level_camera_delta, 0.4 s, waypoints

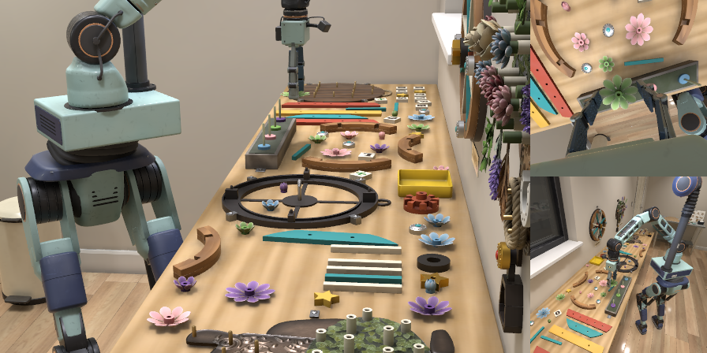R 72 415 2176, 0 100 -1, -20 -1 -98, 79. Base. Camera 1368, -1 29 96, 100 3 0

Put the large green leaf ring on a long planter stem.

R446516516500500500497
